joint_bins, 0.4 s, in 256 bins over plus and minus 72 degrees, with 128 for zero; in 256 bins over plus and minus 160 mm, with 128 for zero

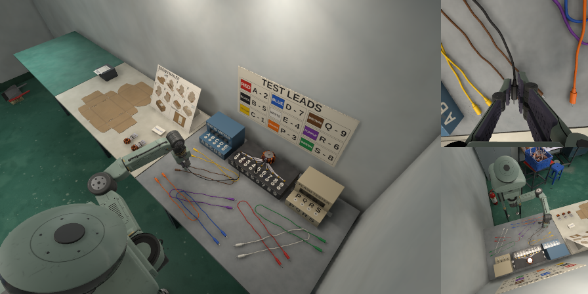R joints -89 106 84 101 -104 -87 -89, 653 300 53, 11 4 -99, -96 25 -9, 11. Torso joints 599. Base. Camera 262 -396 1122, 44 46 -77, 69 -73 -4

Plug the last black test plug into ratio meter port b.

111 130 110 150 146 145 171 0 129 128 128 128
